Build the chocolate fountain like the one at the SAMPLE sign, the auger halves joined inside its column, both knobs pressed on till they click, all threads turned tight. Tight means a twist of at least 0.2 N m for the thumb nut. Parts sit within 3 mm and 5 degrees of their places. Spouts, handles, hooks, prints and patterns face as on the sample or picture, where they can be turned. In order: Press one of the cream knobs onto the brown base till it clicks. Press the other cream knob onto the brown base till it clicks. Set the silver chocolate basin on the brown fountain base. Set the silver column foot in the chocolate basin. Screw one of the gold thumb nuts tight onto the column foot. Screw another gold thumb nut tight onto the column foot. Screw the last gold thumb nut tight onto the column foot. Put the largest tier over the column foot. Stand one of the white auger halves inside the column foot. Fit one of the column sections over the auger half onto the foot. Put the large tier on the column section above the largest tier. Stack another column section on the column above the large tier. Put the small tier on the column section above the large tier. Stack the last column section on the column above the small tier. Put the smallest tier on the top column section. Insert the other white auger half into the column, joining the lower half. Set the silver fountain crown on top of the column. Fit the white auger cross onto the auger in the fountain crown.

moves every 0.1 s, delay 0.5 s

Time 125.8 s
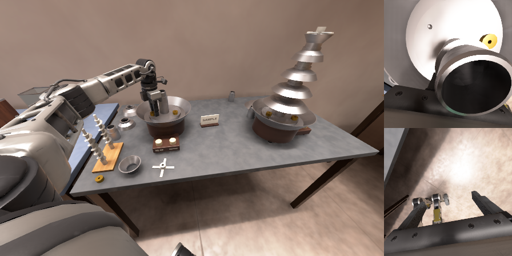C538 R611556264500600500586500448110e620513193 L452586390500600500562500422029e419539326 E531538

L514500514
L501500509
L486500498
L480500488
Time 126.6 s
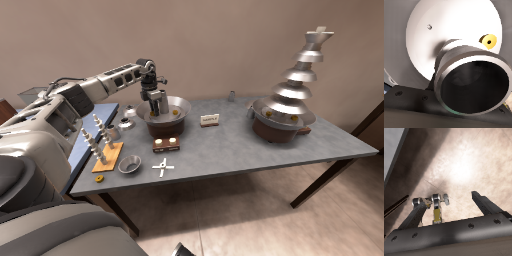C538 R611556264500600500586500448110e620513193 L452586390500600500562500422030e418538326 E531538

L514500514
L501500509
L486500498
L480500488
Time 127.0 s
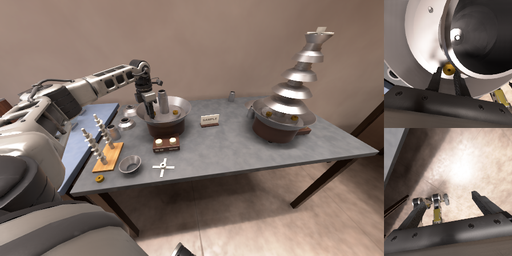C538 R611556264500600500586500448110e620513193 L449586386500600500563500422029e415538324 E531538

L486500486
L499500491
L514500502
L520500512
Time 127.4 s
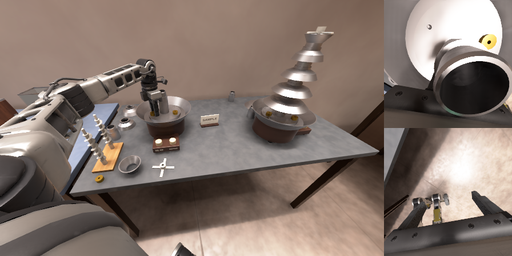C538 R611556264500600500586500449110e620513193 L452586390500600500562500422030e418538326 E531538

L514500513
L501500509
L487499499
L480500489
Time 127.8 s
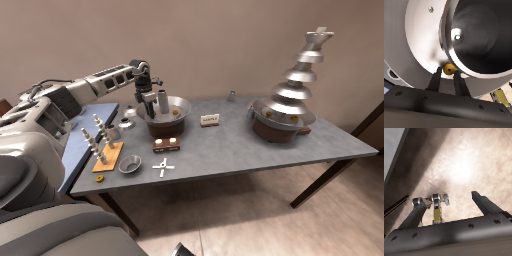C538 R611556264500600500586500448110e620513193 L450586387499600500563501422030e415538324 E531538

L486500486
L498500490
L513500502
L519500512
